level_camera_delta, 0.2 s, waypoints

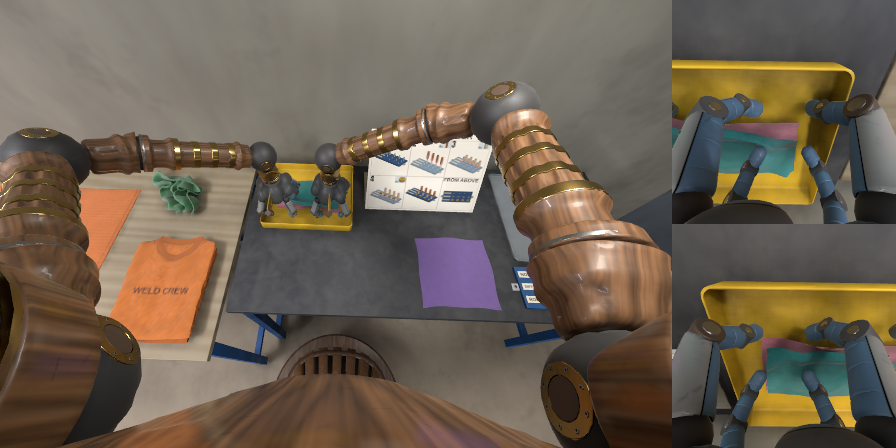R -18 809 567, 0 99 12, -68 -9 72, 84, tips 0 -52 179, 51 0 178, 0 52 179, -52 0 178. L -206 811 572, 1 99 12, -73 9 -68, 85, tips 0 52 179, 52 0 179, 0 -52 179, -52 0 179. Base. Camera 848, 0 86 51, 100 0 0

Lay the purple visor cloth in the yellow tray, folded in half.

R500501492498500500501t500500500i500500500m500501500r499500499 L500500492499500500499t500500500i500500500m500500501r500500500 B500500500
